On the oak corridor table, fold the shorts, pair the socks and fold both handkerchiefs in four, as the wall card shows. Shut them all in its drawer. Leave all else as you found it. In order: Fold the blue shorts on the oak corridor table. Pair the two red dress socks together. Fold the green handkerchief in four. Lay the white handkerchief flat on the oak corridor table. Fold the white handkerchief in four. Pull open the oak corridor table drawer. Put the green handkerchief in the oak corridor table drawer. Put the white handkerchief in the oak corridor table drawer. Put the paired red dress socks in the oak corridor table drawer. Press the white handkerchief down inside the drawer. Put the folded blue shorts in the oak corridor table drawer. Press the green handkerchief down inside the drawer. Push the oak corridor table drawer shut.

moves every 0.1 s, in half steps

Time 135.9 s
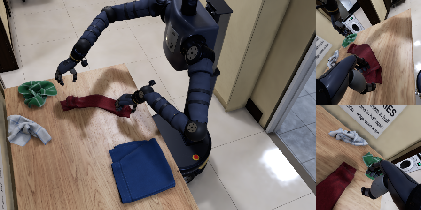C548 R401786542500600500407500462044t515517624i521576626m504576625r488577622l473579609e448737630 L480805515495600502590505456048t515485625i521422625m504422625r488421621l473419609e556749442

L497528501
L497518501
L500510500
hold
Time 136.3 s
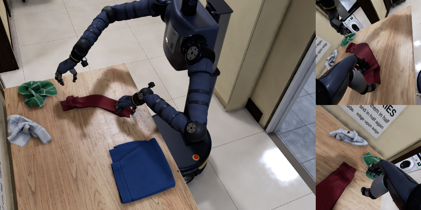C548 R401786543500600500407500462044t515517624i521576626m504576625r488577622l473579609e448737630 L479808515495600502590506456048t515485624i521422625m504422625r488421621l473419609e556751443

hold
R507502526500498500500 L497504501t500497500i500501500m501501500r500501500l500501500
R515502551500494500500 L496504500t500494500i500505500m500505500r500505500l500505500
R518504565500494500500 L495504502t500494500m500505500
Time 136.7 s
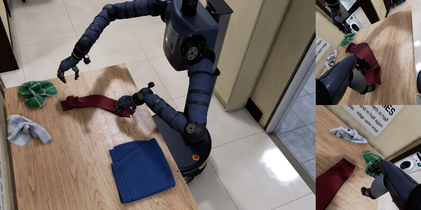C548 R403786549499600500409499460044t515517624i521576626m504576625r488577622l473579609e449737636 L479808515495600502590505456044t515484625i521425625m504425625r488424621l473422609e555751443

R518504563501494498500 L494504504i500505500m500505500r500505500l500505500
R517502560501494498500 L495506502t500495500i500505500m500505500r500505500l500505500
R517502560e518492565 L495506502t500495500i500504500m500505500r500505500l500505500
R519504561500496500500e520488566 L495506502i500504500m500505500r500505500l500505500
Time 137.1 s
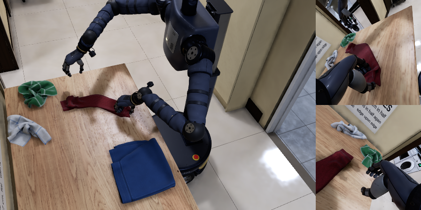C548 R407787563500600500410500457044t515517624i521576626m504576625r488577622l473579609e452737650 L478808516495600502590506456036t515481625i521430625m504431625r488430621l473428609e554752443

R518504563500494500500 L493506502t500493499i500505500m500505500r500505500l500505500
R517504562501494498500 L493506502m500505500r500505500l500505500
R517502560501494498500 L495506502t500493499i500504500m500505500r500505500l500505500
R518502559500494500500 L496504500i500504500m500504500r500505500l500505500
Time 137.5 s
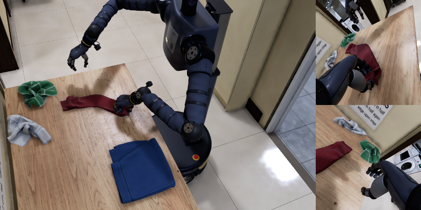C548 R411787576500600500412500453044t515517624i521576626m504576625r488577622l473579609e458735663 L476808517495600502590506456023t515475624i521436625m504437625r488437621l472434609e553752444

R520502559500494500500 L496504500t500496500i500503500m500504500r500505500l500505500
R519504561 L496504500i500504500m500504500r500505500l500505500
R517504560501496498500 L496504500t500496501m500504501r500505500l500505500
R517504560501494498500 L496504500t500496501i500503501m500504501r500505500l500505500
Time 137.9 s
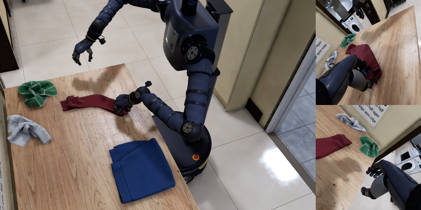C548 R415788589500600500414500449044t515517624i521576626m504576625r488577622l473579609e465732675 L475808517494600502590506456015t515471625i521441625m504442625r488443622l472441609e552753444

R517502560500494500500 L496504500t500495500i500503500m500504500r500505500l500505500
R519502561500494500500 L496504500t500493499i500504500m500505500r500505500l500505500e491498501
R519502557 L496506500t500493499i500504500m500505500r500505500l500506500e491498501
R511502537501498498500 Lt500494500r500505500l501506500
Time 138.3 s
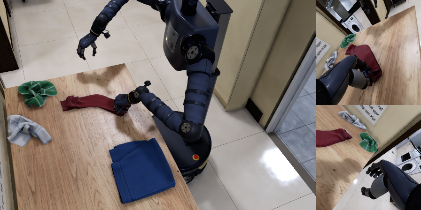C548 R419788601500600500415500447044t515517624i521576626m504576625r488577622l473579609e474728685 L474808518494600502590506456005t514466625i521446625m504447625r488449622l472448609e551753444

Lt501494500i500504500m500505500r500505500
Lt501493499i500505500m500505500
Lt501494499m500505500
Lt500496499i500506499m500499500
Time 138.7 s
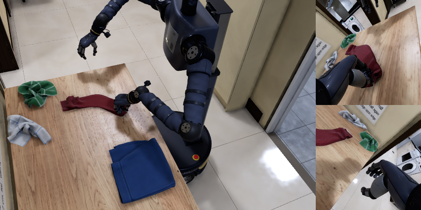C548 R419789602500600500416500446044t515517624i521576626m504576625r488577622l473579609e476727686 L474807518494600502590506456002t515467626i521448626m504450626r488453622l473451609e550753444

R500500500 Lt501487497m500503499
Lt503474491i499511495m501506497
Lt504463484i498516492m501510495
Lt505462482i498519491m501510495
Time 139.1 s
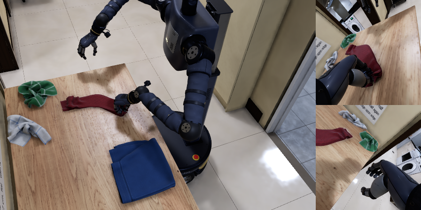C548 R420788602500600500416500446044t515517624i521576626m504576625r488577622l473579609e476727686 L474808518494600502590506456000t515464626i523448626m503451625r488453622l473451609e550753444

hold
Li496519491
Lt504463482
L501506498i497520491m502510495
R499500497500496500500 L498502499498498495500
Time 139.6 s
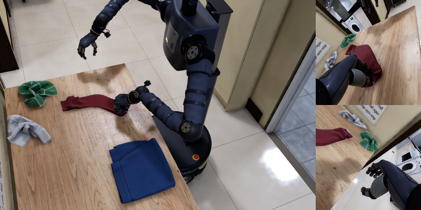C548 R420788602500600500416500446044t515517624i521576626m504576625r488577622l473579609e476727686 L474807518495600502590506456000t515464625i522448626m502452625r488453622l473451609e550753444

R500500496500490500500 L497494501494498487500t504462482
R502500494500482500500 L495486502492500482500i497521491
R503500493500478500500 L492478503489500479500
R503500493500476500500 L490476505488500476500m503510495
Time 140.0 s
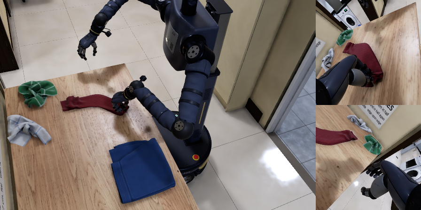C548 R420789600500600501424501435044t515517624i521576626m504576625r488577622l473579609e476727686 L473804518508600496590491457000t515463625i521448626m502452625r488453622l473451609e543753446

R504500491500476500500 L489478506488500476500
R504500491500476500500 L490484505488500476500t505463482
R504500491498476499500 L487488506488500476500
R504500491498476499500 L487492506488500476500
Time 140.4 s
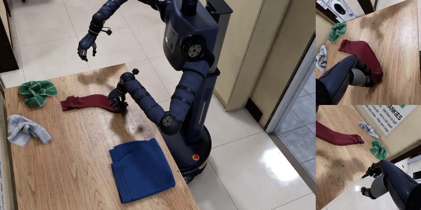C548 R421789598501600500437500423044t515517624i521576626m504576625r488577622l473579609e475727686 L471801519526596487586471459000t515463625i520448626m502453625r488453622l473451609e530752450

R503500493500478500500 L484494509488500476500
R503500493500480500500 L484496509488500476500
R505500493500478500500 L482498508490500477500
R505500493500478500500e493496495 L482498508490500477500
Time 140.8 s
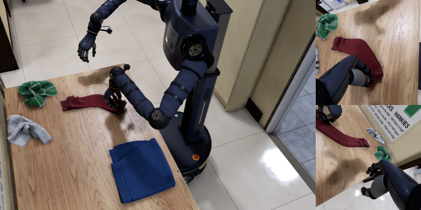C548 R422789597500600500450500413044t515517624i521576626m504576625r488577622l473579609e474727685 L468800520542588480580453462000t515463625i520449626m502453625r488453622l473451609e518751456

R503498493500478500500e491494495 L482498508488500476500
R504500491500478500500 L484500509488500476500
R504500491500476500500 L484504509490500477500
R504500491500474500500 L484506509489500479500
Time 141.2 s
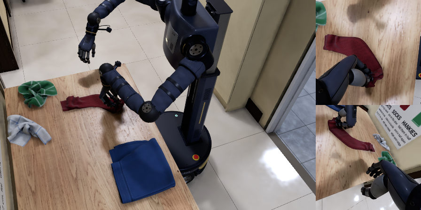C548 R422789595500600501466501406044t515517624i521576626m504576625r488577622l473579609e472726683 L465800522557578473570437466000t515463625i520449626m502453625r488453622l473451609e508750465

R504500491500474500500 L484510509488502480500
R505500491500476500500 L484510509490500481500
R505500491500478500500 L484510507491500484500
R503500493500482500500 L490510505494500487500
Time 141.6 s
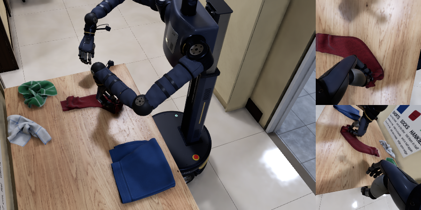C548 R423789593500600500483500401044t515517624i521576626m504576625r488577622l473579609e470728681 L463802523567567467560426471000t515463625i520449626m502453625r488453622l473451609e501749473

R502500494500488500500 L494508504497500492500
R501500496500494500500 L497504501498500495500
hold
hold
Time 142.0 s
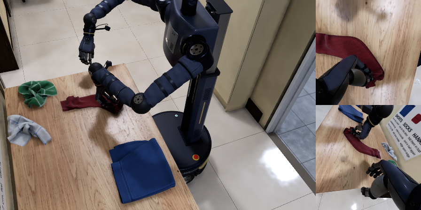C548 R423789592500600500487500401044t515517624i521576626m504576625r488577622l473579609e469728680 L462803523569564467558423472000t515463625i520449626m502453625r488453622l473451609e499749476

L492504503
L484506507
L484508509
L484508507
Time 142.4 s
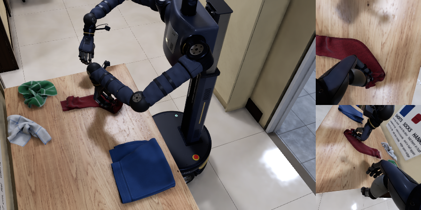C548 R423789592500600500487500401044t515517624i521576626m504576625r488577622l473579609e469728680 L459804525569564467558423472000t515463625i520449626m502453625r488453622l473451609e497749478

hold
L497500501
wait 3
L500500500
hold
Lt504466484i499518492m502507496r499498500l499499500
L499498502t502483493i500505498m502498499r499494501l499495500
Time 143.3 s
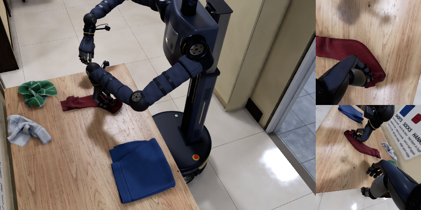C548 R423789592500600500487500401044t515517624i521576626m504576625r488577622l473579609e469728680 L458804525569564467558424472000t515463625i520448626m502453625r487452622l472450609e497749479

L497496501t501503498i501491499m501483502r499485501l498485501
L497496501t500511499i500486499m501483500r500483500l500483500
L498496499t500513500m501484500r501488499l500489500
L500496500i500490499m501493499r501493499l501494499
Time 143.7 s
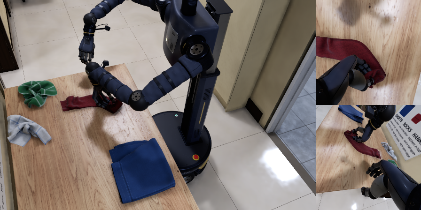C548 R423789592500600500487500401044t515517624i521576626m504576625r488577622l473579609e469728680 L458803525569564467558424472022t515472624i521435625m504435625r487436622l472434610e496749480

L499496502t500503500i500497500m501496500l501497500
L499496502
L497496501t500499500i500501501
hold
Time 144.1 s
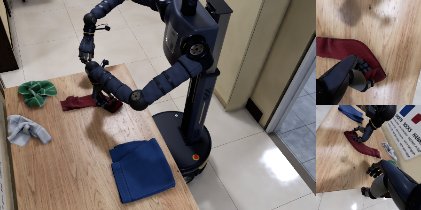C548 R423789592500600500487500401044t515517624i521576626m504576625r488577622l473579609e469728680 L458803526569564467558424472025t515473624i521433625m504433625r488433621l473431610e496749480

L500498500m499500500
L500498500m500501500
Lm500501500
hold
hold
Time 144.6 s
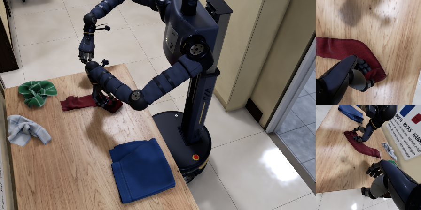C548 R423789592500600500487500401044t515517624i521576626m504576625r488577622l473579609e469728680 L457802526569564467558423472024t515473624i521433626m504434625r488433621l473431610e496749480

L492488505502500505500t500509500i500492500m500491500r500491500l500491500
L482476508505500510500t500513500i500487500m500487500r500489500l500487500e493482495
L482470508507500516500r500489500
L490470505510500519500
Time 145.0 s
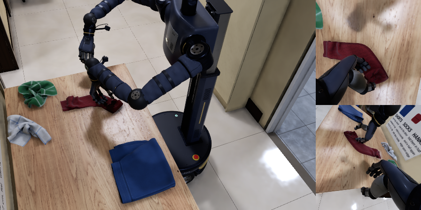C548 R423789593500600500487500401044t515517624i521576626m504576625r488577622l473579609e469728680 L454798527563571469564430469048t515484624i521421626m504421625r488422621l473419610e495746479

L503472497512500524500
L514474492513500527500
L524476488513500527500
L527478487513500527500
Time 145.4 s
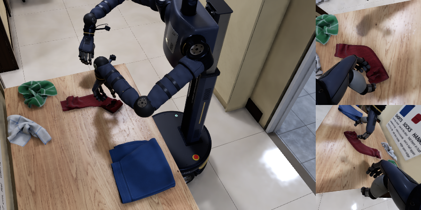C548 R423789592500600500487500401044t515517624i521576626m504576625r488577622l473579609e469728680 L457793526547585476576447463050t515486624i521420626m504421625r488421621l473419610e502746468

L531482486513500527500
L534486485513500528500
L532488484514500529500
L531492486515500527500
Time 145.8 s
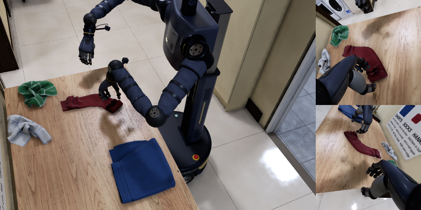C548 R423789592500600500487500401044t515517624i521576626m504576625r488577622l473579609e469728680 L462790523528595486585469458050t515486624i521420626m504421625r488421621l473419610e515748457

L529496486513500527500
L527500487513500527500
L524500488515500527500
L526502489513500527500
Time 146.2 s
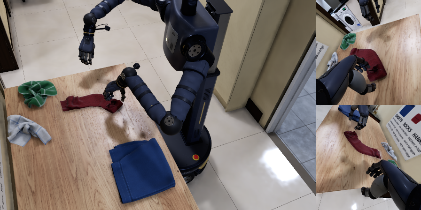C548 R423789592500600500487500401044t515517624i521576626m504576625r488577622l473579609e469728680 L467790521508600496590491456050t515486624i521420626m504421625r488421621l473419610e531749448

L524504488512500524500
L521506491511500521500
L516506493509500516500
L510504495506500511500
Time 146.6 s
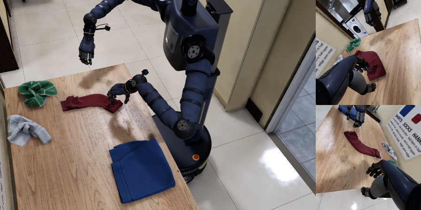C548 R423789592500600500487500401044t515517624i521576626m504576625r488577622l473579609e469728680 L471791519494600503590507456050t515486624i521420626m504421625r488421621l473419610e544749444

L505502498
hold
hold
L495510502499502502500t500497500i500503500m500503500r500503500l500502500
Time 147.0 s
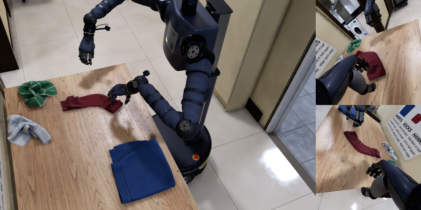C548 R423789592500600500487500401044t515517624i521576626m504576625r488577622l473579609e469728680 L471791519492600504589509456050t515486624i521420626m504421625r488421621l473419610e547749443

L489520506500504504500t500494500m500501500
L484530509502506505500t500497500m500502500r500502500
L483538511502506505500t500494500i500503500m500501500l500501500
L484542509502506505500t500501500i500501500
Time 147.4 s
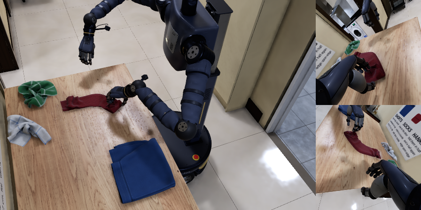C548 R423789592500600500487500401044t515517624i521576626m504576625r488577622l473579609e469728680 L468798521489599505587512453041t515480624i521424626m504423625r488423621l472421610e546752445

L486542508
L492538505501502503500
L494534504
L495526502
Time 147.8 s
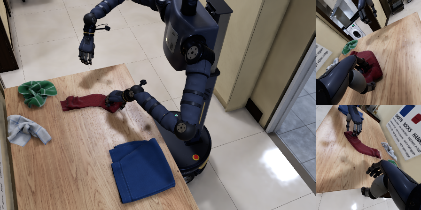C548 R423789592500600500487500401044t515517624i521576626m504576625r488577622l473579609e469728680 L466806522487599506586514451044t515482624i521424626m504423625r488423621l472421610e546756447

L497518501
L500510500
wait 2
Li500499499
L498506499t500497500i500505499m500504500r500504500l500502500
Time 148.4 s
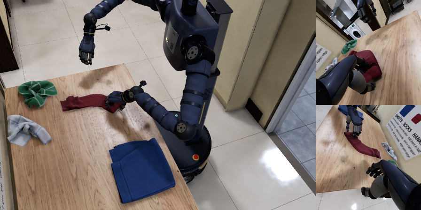C548 R423789592500600500487500401044t515517624i521576626m504576625r488577622l473579609e469728680 L465807522487599506586514451044t515482624i521424625m504423625r488423621l472421610e546757448

Lt500496500i500505500m500505500r500505500l500503500
L496506500l500503500
L493506502t500495500i500504500m500505500r500505500l500503500
L493506502i500505500m500505500r500505500l500503500
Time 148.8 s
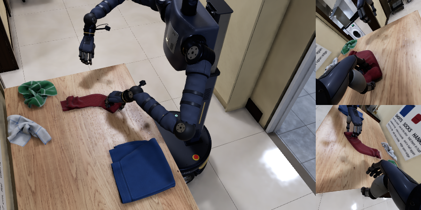C548 R423789592500600500487500401044t515517624i521576626m504576625r488577622l473579609e469728680 L465807523487599506586514451037t515481624i521430625m504429625r488428621l472424610e545757448

L493504502t500496500i500505500l500503500
L493504502t500495500i500504500m500505500r500505500l500504500
L495504502t500495500i500505500m500505500r500504500l500504500
L495504502t500495500i500505500m500504500r500504500l500504500
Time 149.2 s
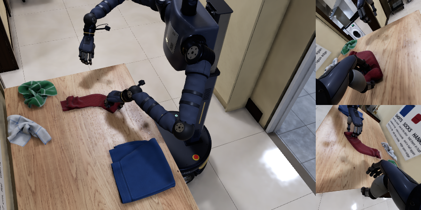C548 R423789592500600500487500401044t515517624i521576626m504576625r488577622l473579609e469728680 L464807523487599506586514451027t515477624i521435625m504435625r488435621l472429610e544758449

L495504502t500495500i500505500m500505500r500504500l500505500
L496504500t500495500i500505500m500505500r500504500l500505500
L496504500t500495500i500505500m500505500r500504500l500506500
L496502500t500495500i500505500m500505500r500504500l500506500
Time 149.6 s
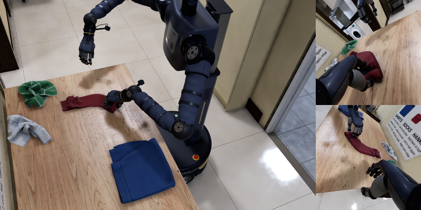C548 R423789592500600500487500401044t515517624i521576626m504576625r488577622l473579609e469728680 L462807524487599507586515451017t515472624i521441626m504440625r488439621l472435610e543758449

L496502500t500495500i500506500m500505500r500504500l500506500e492494499
L496504500t500494500i500506500m500505500r500504500l500506500
L496504500t500494500i500506500m500505500r500505500l500506500
L496504499t500493500i500507499m500506500r500505500l501506499
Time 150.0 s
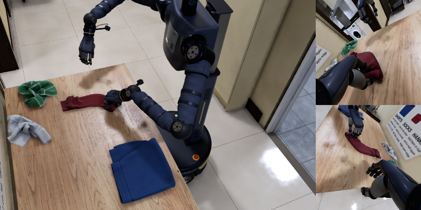C548 R423789593500600500487500401044t515517624i521576626m504576625r488577622l473579609e469728680 L461807524487599507586515451008t514469625i521446626m504445626r488444622l472443610e542758449

L496504499i500507498m500506499r500505500l501507499
Lt501496499m500507499r500505500l500506500
Lt501486496i499507497m500503498r500506500
Lt502474491i498513495m500506497l500502500
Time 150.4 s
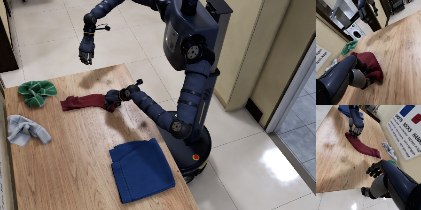C548 R423789592500600500487500401044t515517624i521576626m504576625r488577622l473579609e469728680 L461807524487599507586515451005t515469626i521449626m504450626r488450622l472450610e541758449

Lt504463485i498518492m501508495
Lt505462483i498521491m501509495
hold
hold
Lt505462482m500509495
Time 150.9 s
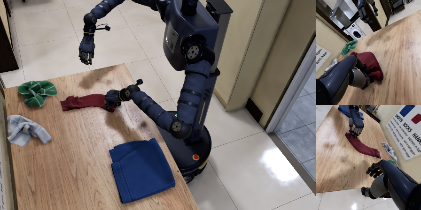C548 R423789592500600500487500401044t515517624i521576626m504576625r488577622l473579609e469728680 L461807524487599507586515451002t515467626i521450626m505450625r488453622l472451609e541758449

L500502500498500495500
L497494501495498490500
L492488503493498484500
L490480505490498481500
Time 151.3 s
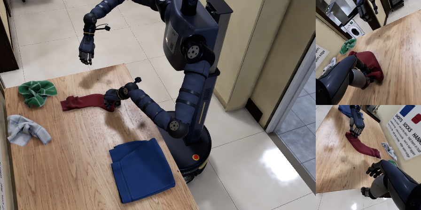C548 R423789592500600500487500401044t515517624i521576626m504576625r488577622l473579609e469728680 L460806525493600504587508452002t515467625i521450626m505450625r488453622l472451609e537757450

L489478506487498478500
L489478506486496475500
L487482506486496475500
L487486506488498476500
